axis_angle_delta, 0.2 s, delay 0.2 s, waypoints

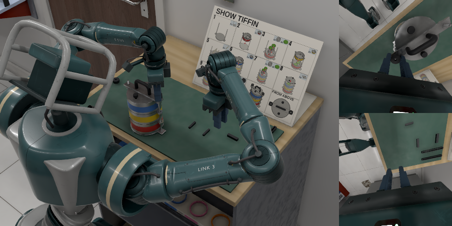R 390 -240 198, 0 0 -100, 100 -1 0, 20. L 391 0 180, 0 0 -100, 75 66 0, 25. Base. Camera -457 -809 1177, 55 49 -68, 63 -77 -6

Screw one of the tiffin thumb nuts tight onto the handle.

right position: 0.0 0.0 0.0; rotation: -0.98 0.20 -0.06 0.4
left position: 0.1 0.0 -0.1; rotation: 0.00 -0.01 1.00 3.0; gripper: 3.0
base: 0.0 0.0 0.0
